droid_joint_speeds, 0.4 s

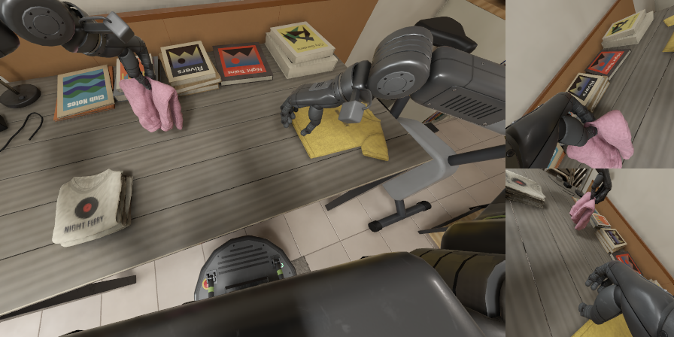R joints 107 72 -87 131 86 -60 19, 439 -200 901, 0 0 -100, 74 67 0, 34, tips 15 23 125, 21 71 126, 4 71 125, -13 71 121, -27 74 110. L joints 117 45 -97 99 78 -60 38, 615 155 942, 4 -1 -100, -93 36 -4, 0, tips 14 -38 125, 22 -52 126, 7 -53 126, -13 -47 122, -28 -49 109. Torso joints 179. Base. Head -12 52. Camera 175 -16 1241, 43 -13 -89, -20 -98 4

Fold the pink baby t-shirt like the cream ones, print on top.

[0.00, 0.00, 0.00, 0.00, 0.00, 0.00, 0.00, 0.65, 0.000, 0.000, 0.000, 0.000, 0.000, 0.000, 0.000, 0.000, 0.000, 0.000, 0.000, 0.000, 0.000, 0.000, 0.000, 0.02, -0.19, -0.11, -0.03, -0.38, -0.23, 0.82, 1.00, 0.000, 0.000, 0.000, 0.000, 0.000, 0.000, 0.000, 0.000, 0.000, 0.000, 0.000, 0.000, 0.000, 0.000, 0.000, 0.001, 0.000, 0.000, 0.000, 0.00, 0.00]
